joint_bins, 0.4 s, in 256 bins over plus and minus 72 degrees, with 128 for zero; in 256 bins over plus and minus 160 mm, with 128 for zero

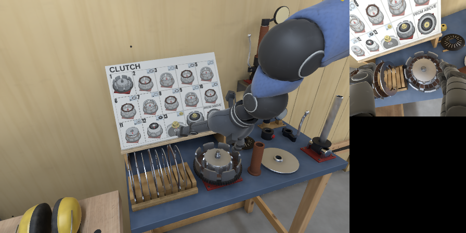R joints 118 24 -116 115 -65 -24 -64, 846 -46 173, 65 1 -76, -35 -88 -31, 152, tips 0 -92 177, 15 91 178, -15 91 178. Torso joints 603. Base. Camera 438 233 535, 80 -33 -50, -41 -91 -6

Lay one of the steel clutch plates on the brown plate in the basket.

118 136 143 120 137 149 165 255 128 128 128 128 128 128 128 128 128 128 128 128 128
